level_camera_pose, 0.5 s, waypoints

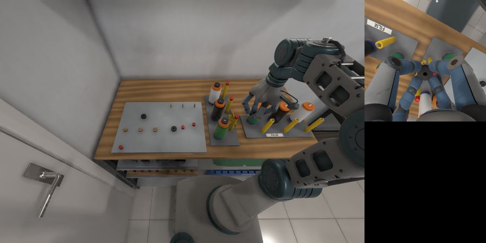R 307 478 383, -1 100 -1, -95 -1 32, 25, tips 0 -23 157, 23 0 157, 0 21 158, -22 0 157. Base. Head 2 55. Camera 687, 0 82 57, 100 0 0
R577619346499600499405499532025t500500500i500500500m500500500r500500500 B500500500 E500500

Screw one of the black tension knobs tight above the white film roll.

R623620359500600500400500508010t500515493i478500488m500476487r521500489
